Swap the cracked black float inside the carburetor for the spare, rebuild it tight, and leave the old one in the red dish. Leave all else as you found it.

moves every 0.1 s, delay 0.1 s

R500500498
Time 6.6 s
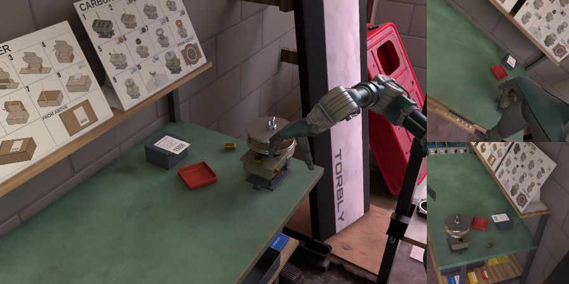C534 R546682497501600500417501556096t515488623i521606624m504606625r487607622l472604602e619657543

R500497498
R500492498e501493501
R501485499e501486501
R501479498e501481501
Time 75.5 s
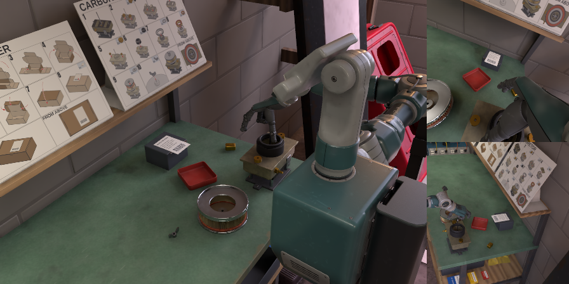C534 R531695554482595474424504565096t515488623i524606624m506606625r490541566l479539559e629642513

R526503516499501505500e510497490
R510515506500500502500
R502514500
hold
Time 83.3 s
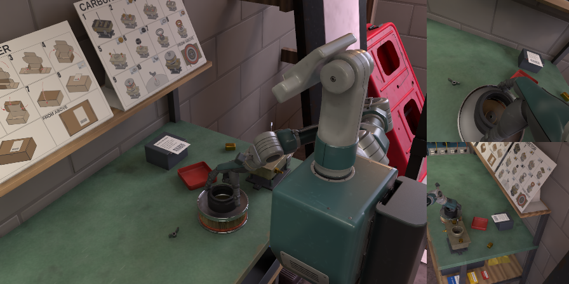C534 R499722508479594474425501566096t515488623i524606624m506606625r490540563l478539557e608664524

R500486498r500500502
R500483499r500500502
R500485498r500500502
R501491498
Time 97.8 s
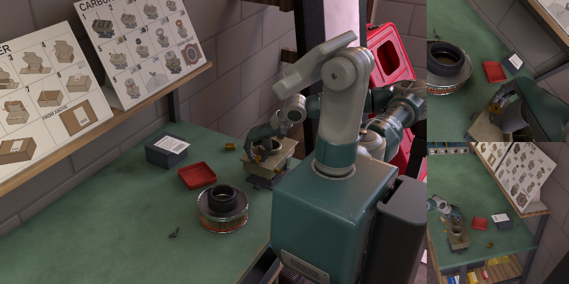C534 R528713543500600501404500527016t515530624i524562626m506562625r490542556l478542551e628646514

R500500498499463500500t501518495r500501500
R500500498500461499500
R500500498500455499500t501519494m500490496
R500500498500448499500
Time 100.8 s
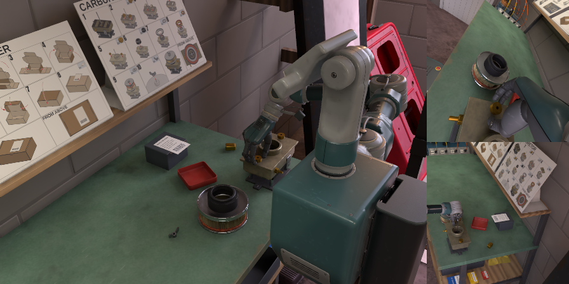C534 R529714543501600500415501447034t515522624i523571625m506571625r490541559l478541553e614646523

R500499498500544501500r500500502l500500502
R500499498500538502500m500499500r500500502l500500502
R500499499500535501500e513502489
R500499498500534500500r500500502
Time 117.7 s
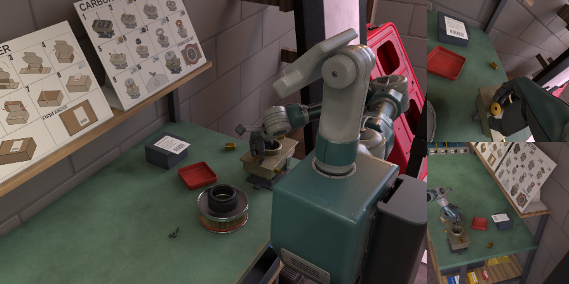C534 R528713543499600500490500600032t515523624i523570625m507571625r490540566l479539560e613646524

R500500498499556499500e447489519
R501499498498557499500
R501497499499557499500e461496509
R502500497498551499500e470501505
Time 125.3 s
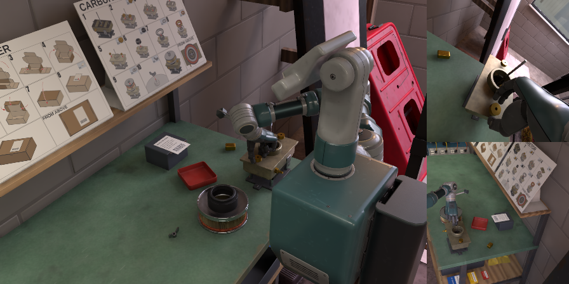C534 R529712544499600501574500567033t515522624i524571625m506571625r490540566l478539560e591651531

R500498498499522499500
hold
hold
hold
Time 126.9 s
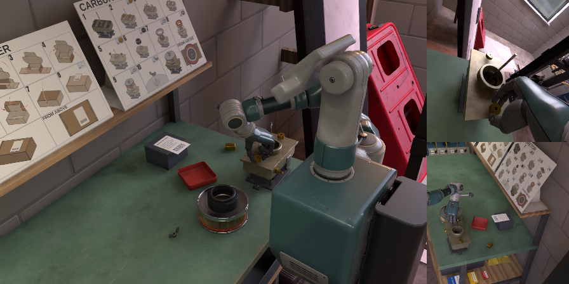C534 R528712544500600500587500550019t516529624i523563625m506563625r490540565l479539559e586646532

R500499499501446500500t500512497i499495499m500492498r500500497l501501497
R500499499501445500500t500514496i499494498m500491497
R500499499501445499500t500516495r500500497l500500498
R500499499501446499500t500519494i499493498m499490496r500501497l500500498
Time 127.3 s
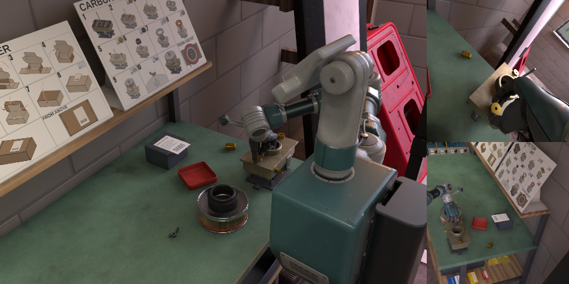C534 R528712544500600500528500596018t516530624i523562625m507562626r490540561l479540555e602646528

R500500498501447500500l500500498
R501500499501448500500t499519494r500501498l500501498
R501500499501452500500r500501498
R501500499500458500500
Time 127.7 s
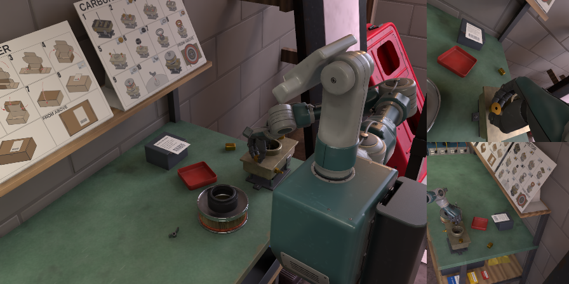C534 R528713543501600500450500587017t517530624i523562625m506562626r490541558l479540553e622647518

R501500499499461500500e515503487
R500501499500463501500t498518494m500489495r500501499l500501499
R500500499500464501500
R500500499499465500500
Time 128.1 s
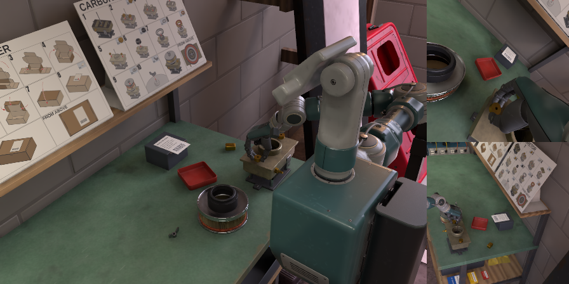C534 R528713543501600501409500542017t517530624i523562625m506562626r490541557l478541552e628648513

R500501499499464499500
R500501499500463500500
R500500499499461500500e481496514
R500500498499455499500
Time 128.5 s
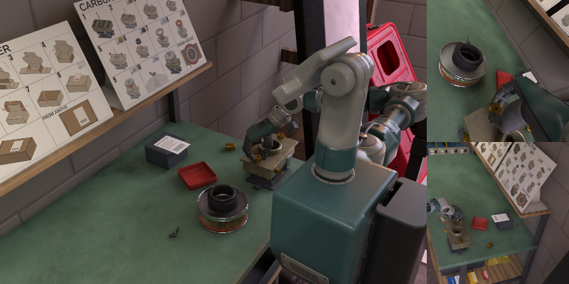C534 R528713543500600501401500489017t516530624i523562625m506562625r490542556l478541551e625648516

R499501498499448499500
R499500498499445499500
R499500498499445499500
R499500498500445499500
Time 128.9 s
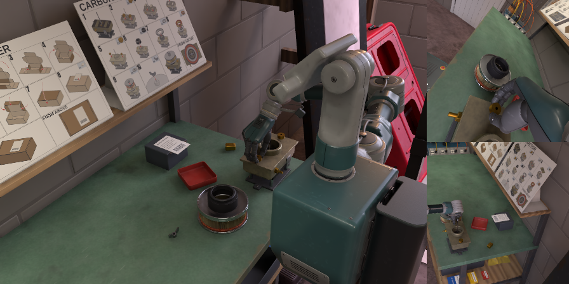C534 R528712543500600501434501425017t516530624i523562625m506563625r490542556l478541551e611647525

R499500497500445499500
R499500497500445498500
R499500498500450498500
R499499498500470498500
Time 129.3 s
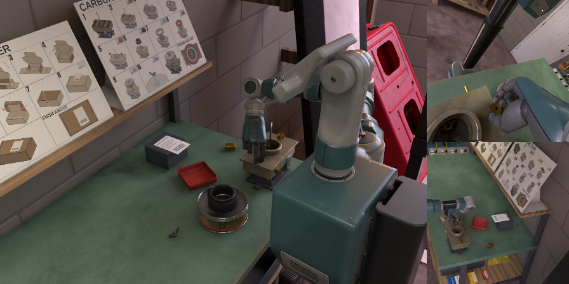C534 R529712543499600501510501401017t516530624i523562625m506563625r490542556l478541551e593649531

R499498497
R499496497499498499500t498518494i500494498r499501499
R499494497
R499493497500500500500t497516495i500495499m499490496
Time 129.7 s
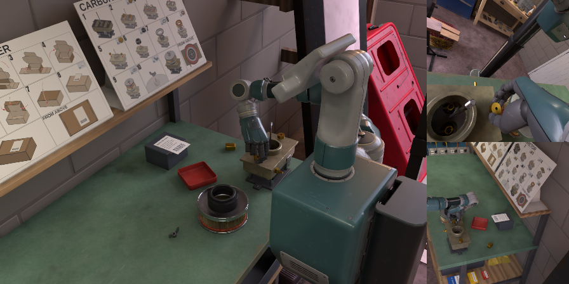C534 R529712544500600500536500407017t515530624i523562625m506563625r490542556l478541551e587649532

R500493497t498514496i499497499
R500494498t499516495i499496499m500489495
R500496498t500518494i499495498m500488494
R500498499t500512496i500498499m500490495
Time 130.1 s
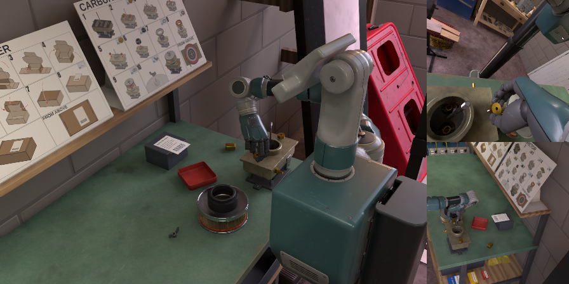C534 R528709543500600500537501407017t513530624i524562625m506563626r489543556l478541551e587649532

hold
Rm500490496
Rt501513497
hold
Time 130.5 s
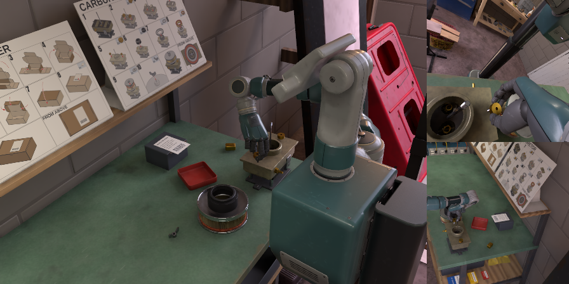C534 R528709543500600500536500407018t513530624i524562624m506563625r489543556l478541551e587649532

hold
R501499498
hold
hold
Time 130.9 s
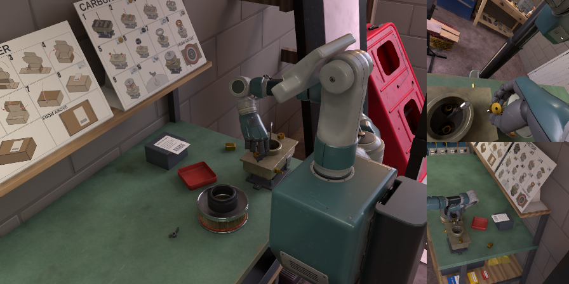C534 R528709543500600500536500407018t514530624i524562624m507563625r489543556l478541551e587649532

R500497498
R500487498
R499478496500502500500
R491482486500510500500
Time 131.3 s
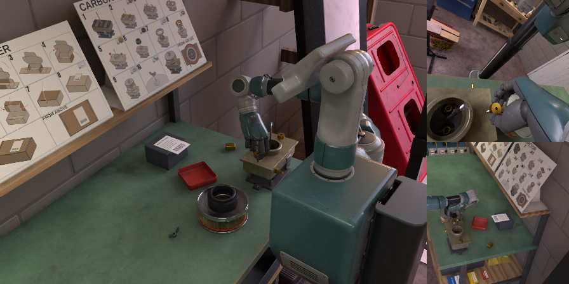C534 R528707543500600500536500407018t514530624i524562624m507563625r489543556l478541551e588648532

R482492476500519500500
R477500471500523500500t502513496m499490496
R476503469499525500500t502515495i499497499m499489495
R476505468499525501500t502517495i499496499m499488495e506501499
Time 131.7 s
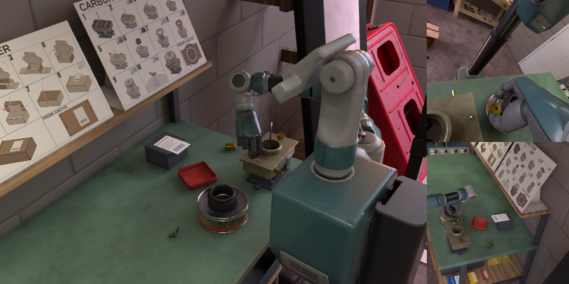C534 R522703535500600501514501401018t514530624i524562624m506563625r489543556l478541551e589648532

R476506469500525501500t501518494i499494499m499487495e506498499
R475506469500525501500
R475505469500526501500t500518494
R476505468500526501500
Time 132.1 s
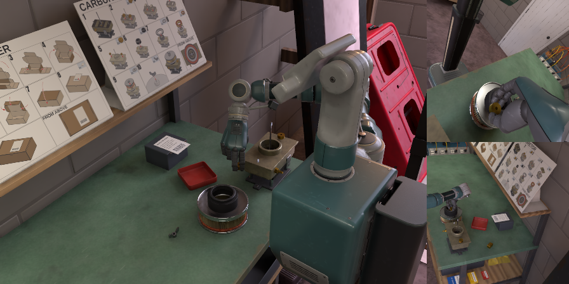C534 R511705522501600501477501403017t516531624i524562625m505563625r489543556l478541551e591648531

R476505468499525501500
R475506469500525501500
R475507469500525501500
R475506468500525502500e494497502
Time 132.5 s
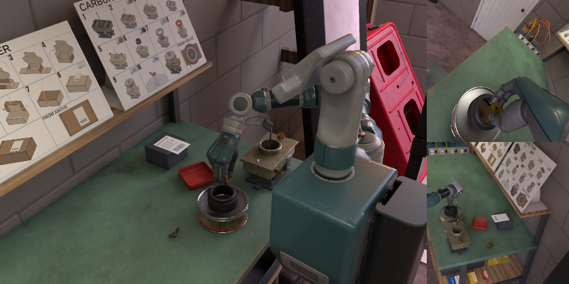C534 R501708509501600501442501418017t516531624i524562625m505563626r489543556l478541551e592649531

R475506468500525501500
R475505468500525501500
R475506467500525501500
R476507467500525501500
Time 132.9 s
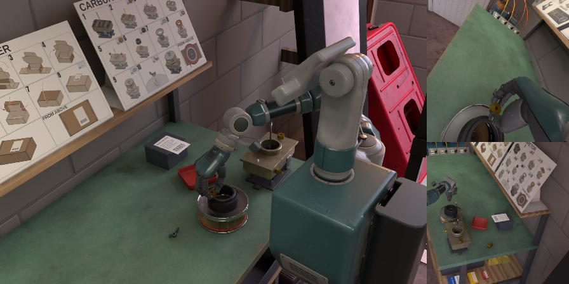C534 R490711496501600501416501446017t516531624i524562625m505563626r489543556l478541551e586648532

R476509468500524501500
R478518471500522502500
R481530476500519502500t499518494m501488494
R489540485500512501500
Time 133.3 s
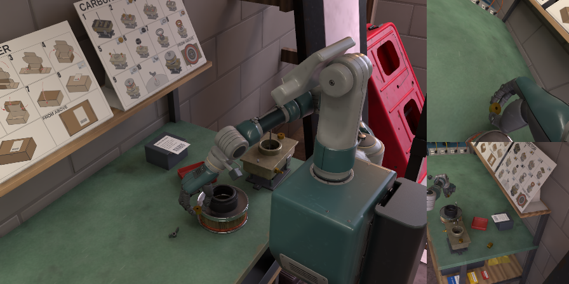C534 R480716483501600500402501478017t516531624i524562625m505563626r489543556l478541551e571651533

R496545494500505500500
R500539498
R500528499
R500514498
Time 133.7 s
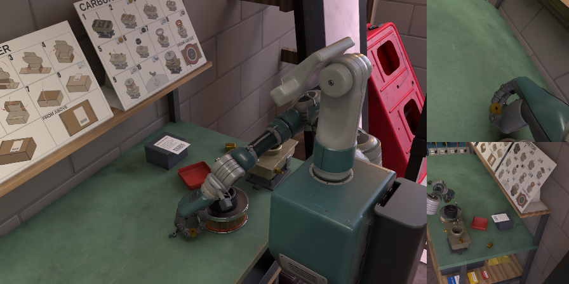C534 R477733479500600500401500489017t515531624i524562625m507563625r489543556l478541551e565663531

R500505498t499512497i499498499m499490496
hold
hold
hold
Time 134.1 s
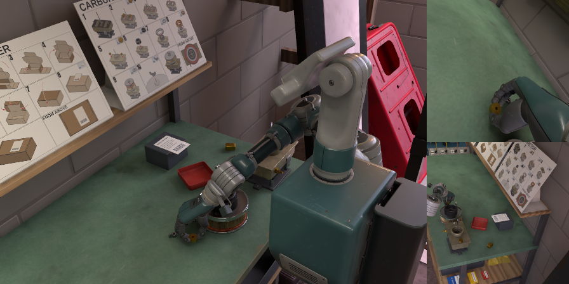C534 R477737479500600500401500489018t515530624i524562625m506563625r489543556l478541551e564666531

hold
R500499499
R500499500
hold
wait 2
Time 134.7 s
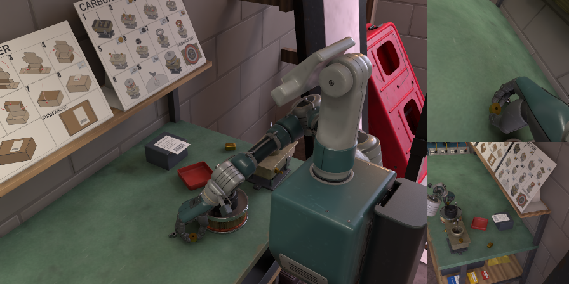C534 R477737480500600500401500489018t515530624i524562625m506563625r489543556l478541551e565665531

R500506498
R500512499
R500512499
R500507499
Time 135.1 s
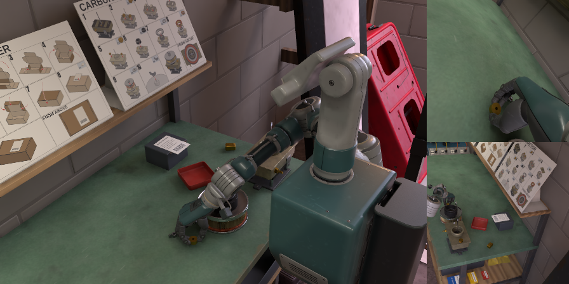C534 R477740480500600500401500489018t515530624i524562625m506563625r489543556l478541551e564667530

R500503498
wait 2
R500501499t500507498i500499500m500495498
Rt501500500i500500501m500499500
Rt500499500i500501500m500501500
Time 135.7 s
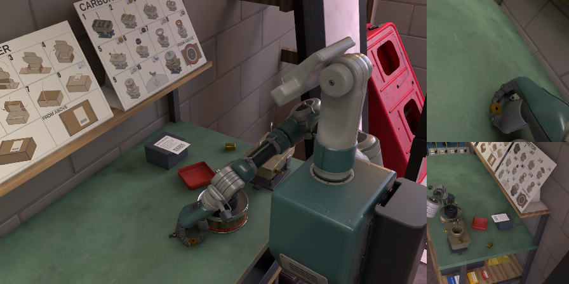C534 R477742480500600500401500489019t515529624i524563626m506564626r489543556l478541551e564668530

Rt500499500i500502500m500502500
Rt500498500i500503500m500502500
Rt500497500i500503500m500503500
Rt500492500i500508500m500508500r500499504l500500502
Rl500499503
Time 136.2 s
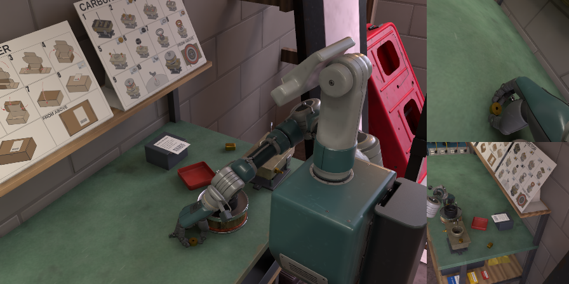C534 R477742480500600500401500489025t515526625i524566625m506567626r489543556l478541551e564668530

Rt500496500i500506500r500498507l501498506
hold
Rr500500503l500500503
Rr500500502l500500502
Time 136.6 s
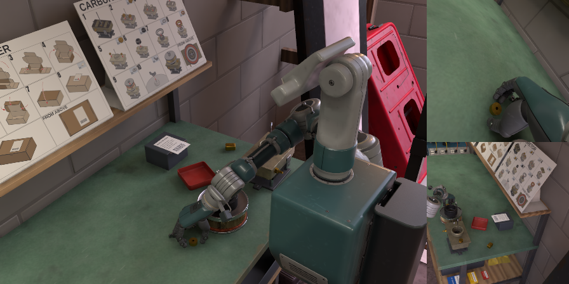C534 R477742480500600500401500489038t515520625i524573625m506573626r490540563l479539557e564668530

R500493498r500500502
R501482498
R501469499500501500500r500500502l501500501
R502458501500503500500
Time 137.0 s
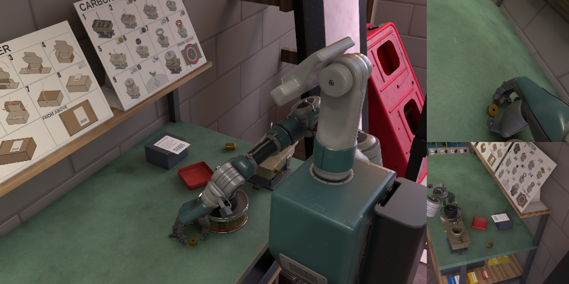C534 R477737480500600500401500489038t515520625i524573625m506573626r490541565l478539558e565667530

R507456507500510500500e513476506
R516462518500521500500e521482504
R523470527500530500500e526488502
R526477532500534500500
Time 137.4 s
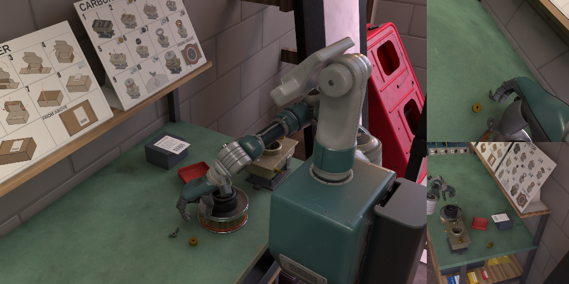C534 R482720486500600500401500512038t515521625i524573625m506573626r490541566l479539559e570658532

R526480534500536500500
R527482534499537500500
R527482533500536500500
R527482533500536499500e513490499
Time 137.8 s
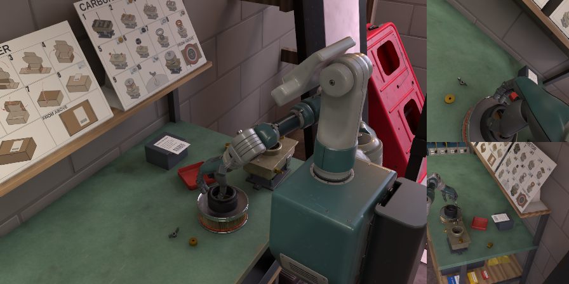C534 R493711501499600500421499561038t515521625i524573625m506573626r490541566l479539559e581655532

R526481533500537499500e511490500
R526481534500537499500e511491500
R527482534500537499500e509493499
R527482534500537499500e508494499
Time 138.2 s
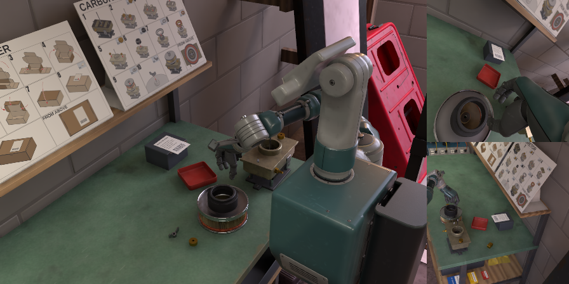C534 R505703516499600500464500593038t515521625i524573625m506573626r490541566l479539559e587652532

R527482533500537500500e508493499
R527481533500537500500
R527481533499536499500
R526482533499535499500
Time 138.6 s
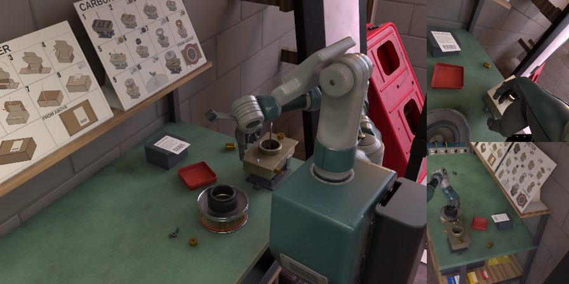C534 R516695531499600500518500598038t515521625i524573625m506573626r490541566l479539559e590649532

R525482533500535499500
R526481533500536500500e505453495
R526480533500536500500e504454494
R528479534500538500500e502461493
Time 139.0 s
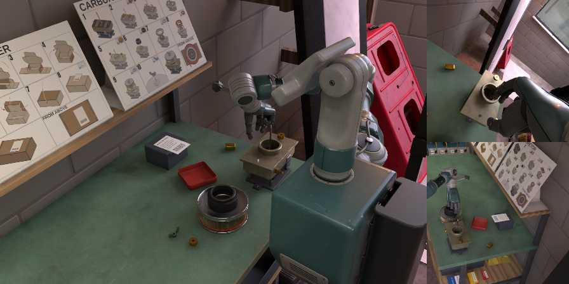C534 R527687546499600500565500576038t515521625i524573625m506573626r490541566l479539559e593638531

R528479534500537500500e499467493
R527480533500536500500e495472494
R526481533500536499500e491476495
R525484532500535499500e486479496
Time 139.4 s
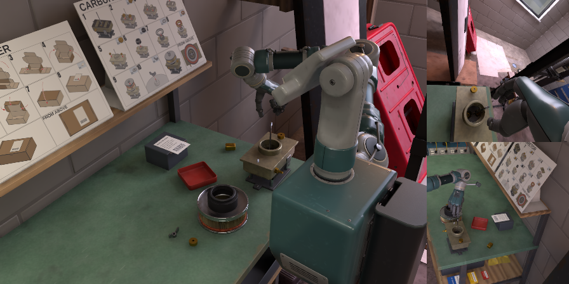C534 R539679562499600500596501529038t515521625i524573625m506573626r490541566l479539559e593623528

R524490530500533500500e485486498
R523500528501530500500e485497502
R519516523501525500500e487508505
R513535515500517500500e490519508
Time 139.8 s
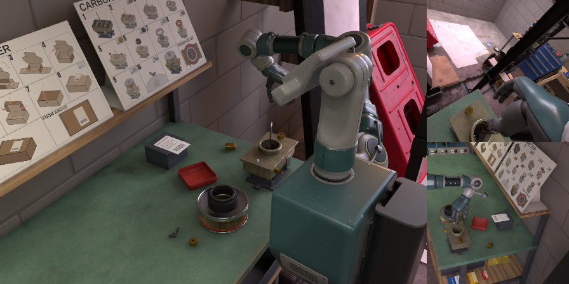C534 R549677575500600500598500481038t515521625i524573625m506573626r490541566l479539559e587617527

R507547508500509500500e494527509
R503551502501504500500
R501546499e497526507
R500535498e497522506
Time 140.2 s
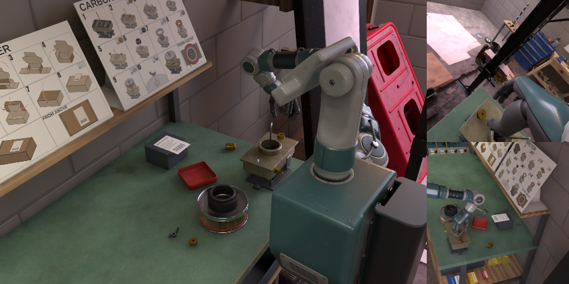C534 R552697579500600500595500468038t515521625i524573625m506573626r490541566l479539559e584627530

R500523498
R500510498
hold
hold
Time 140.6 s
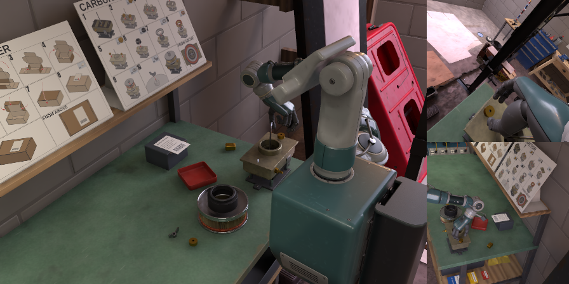C534 R552706579500600501595500469038t515521625i524573625m506573626r490541566l479539559e584633531

hold
hold
R500504497
R501509497
R501511497
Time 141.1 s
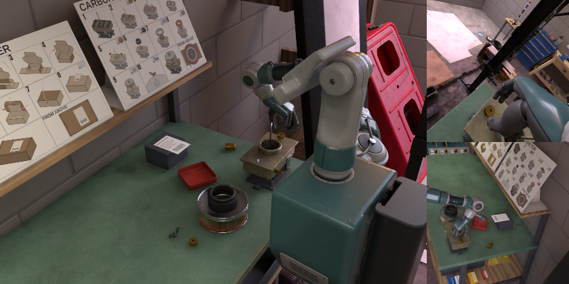C534 R552707579500600501595500469038t515521625i524573625m506573626r490541566l479539559e584633531

R501511497
R500512497
R500511498
R500506499
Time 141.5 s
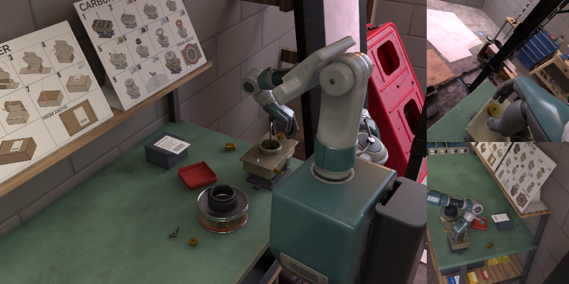C534 R552712578500600501595500469038t515521625i524573625m506573626r490541566l479539559e583635532

hold
R500499498500500500500
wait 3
Rt500506500i500495500m500494500
hold
Rt500505500i500495500m500494500
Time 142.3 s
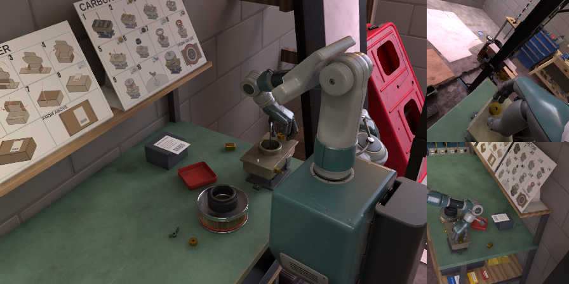C534 R552714578500600500595500469035t515522625i524572625m506572626r490541566l479539559e583636532

Rt500505500i500495500m500494500
Rt500505500i500495500m500494500
Rt500505500i500495500m500494500
Rt500499500i500495500m500494500
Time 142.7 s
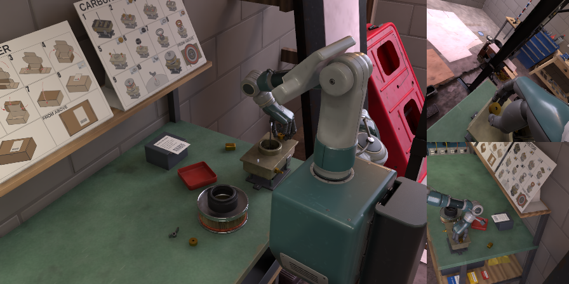C534 R552714578500600500595500469021t515528625i524565625m506564626r490541566l479539559e583636532

Rt500504499i499498500m500497499
Rt501513496i499496498m500495497r500500498l500500499
Rt502521493i499493497m500493495r500500497l500500497
R500499498500494500500t502522493i499491497m499491496
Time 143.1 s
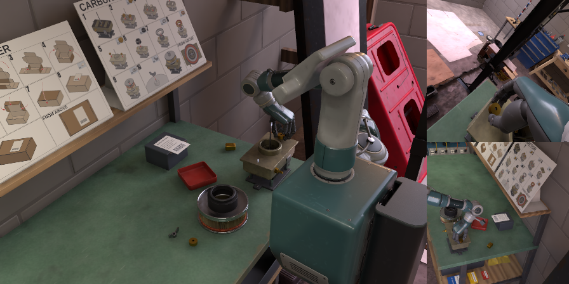C534 R552714578500600500595500469019t515528625i524563626m506561626r490541566l479539559e583636532

R501499498500483500500r500500497l501501497e511505499
R501498499500468500500r500500497
R501498499501455499500m500491496l501501498e530506495
R501498499501447499500r500500497l500500498
